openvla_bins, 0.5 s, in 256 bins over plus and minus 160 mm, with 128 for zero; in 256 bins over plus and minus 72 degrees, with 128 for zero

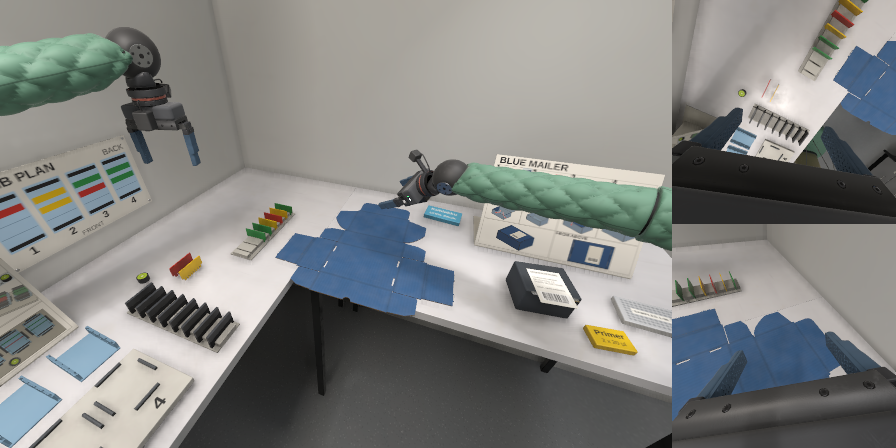R 180 -94 862, -50 9 86, 64 -64 43, 110. L -387 -153 651, 0 82 57, 99 6 -9, 110. Base. Head 6 34. Camera 1393, 0 -82 -57

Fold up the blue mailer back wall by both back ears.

156 168 130 74 161 162 255 128 128 128 128 128 128 255 128 128 128 128 128
